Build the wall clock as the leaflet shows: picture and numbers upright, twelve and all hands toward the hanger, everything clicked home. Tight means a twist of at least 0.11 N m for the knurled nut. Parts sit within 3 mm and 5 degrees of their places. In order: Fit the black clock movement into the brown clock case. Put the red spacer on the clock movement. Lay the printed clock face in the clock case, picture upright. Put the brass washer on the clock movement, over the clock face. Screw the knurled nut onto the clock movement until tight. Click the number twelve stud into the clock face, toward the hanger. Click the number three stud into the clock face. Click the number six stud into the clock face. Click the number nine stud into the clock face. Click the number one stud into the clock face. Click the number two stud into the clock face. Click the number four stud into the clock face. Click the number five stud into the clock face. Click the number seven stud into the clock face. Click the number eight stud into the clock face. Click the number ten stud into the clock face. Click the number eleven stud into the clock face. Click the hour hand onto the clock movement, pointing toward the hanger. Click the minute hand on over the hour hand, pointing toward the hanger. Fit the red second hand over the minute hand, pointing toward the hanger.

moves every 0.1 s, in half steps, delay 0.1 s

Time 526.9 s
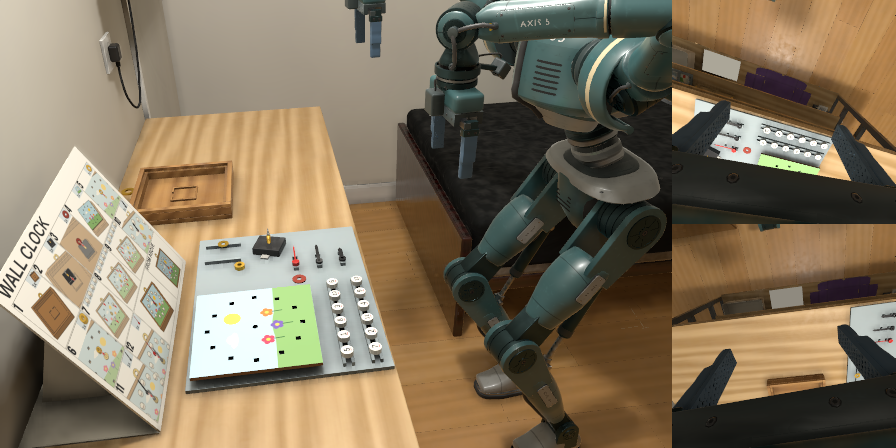C531 R512593581500600500523500403110e541552649 L544612482501600500523500403110e613547454

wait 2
L501498496500498500500
L502496489500496503500
L506492481502492504500
L510490474502490504500
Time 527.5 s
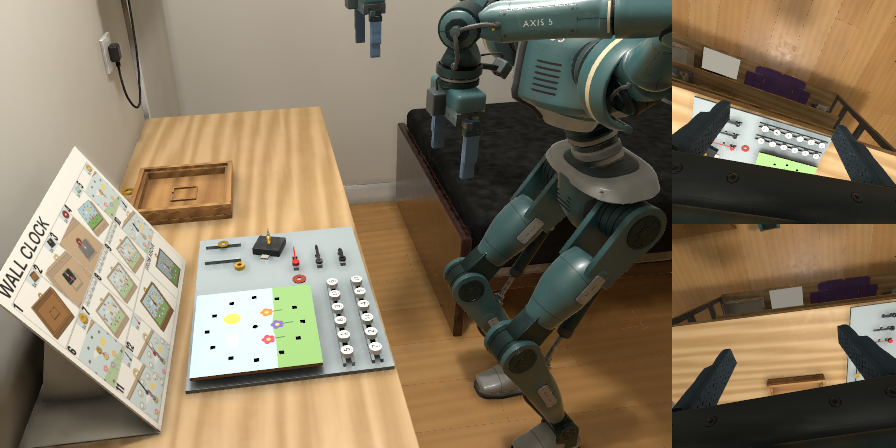C531 R512593581500600500523500403110e541552649 L545611480499600500526501403110e615548453

L513488466500486506500e534504490
L514488461502484507500e539506490
L519486460503482508500e545512487
L523488455506480508500e549520483
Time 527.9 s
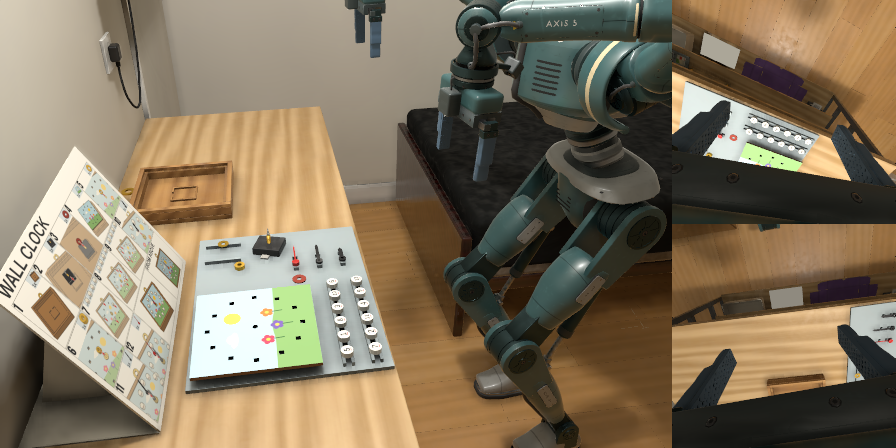C531 R512593581501600500523500403110e541552649 L547609473495600501535503406110e621549452

L525490452506478508500e553524481
L525494452507478510500e555532480
L527498457510478510500e555540480
L527502462512476511500e555548480
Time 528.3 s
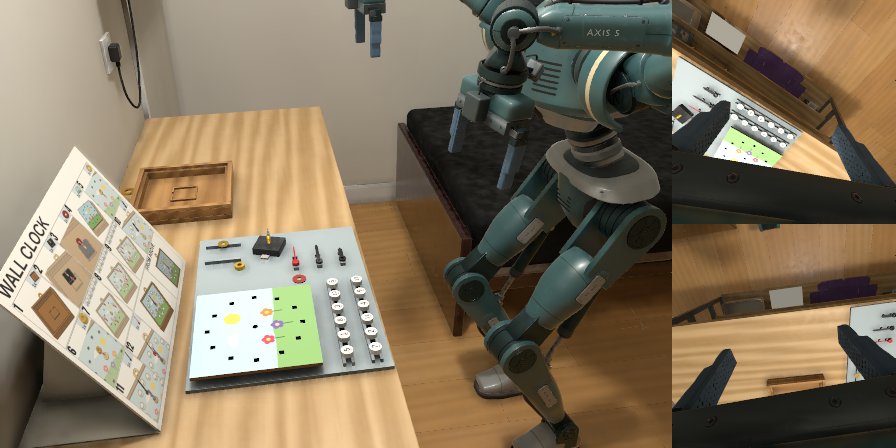C531 R512593581500600500523500403110e541552649 L553607463486599506550512414110e635557447

L526506467514478511500e550554481
L522512474517480511500e545562482
L514518483520482511500e536570482
L508522494520486511500e526574484
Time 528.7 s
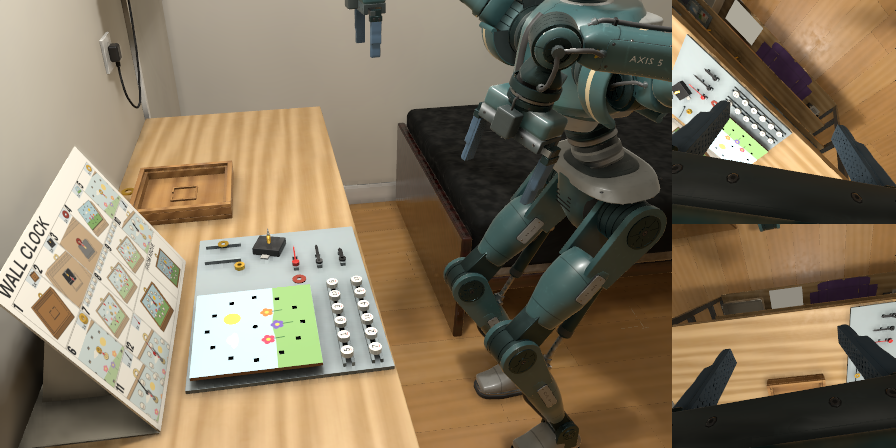C531 R512593581501600500523500403110e541552649 L558609457476596516561527425110e644570442

L500524506522488509500
L492526517522492509500
L482526527522496509500e485580486
L474522539520502508500e473574491
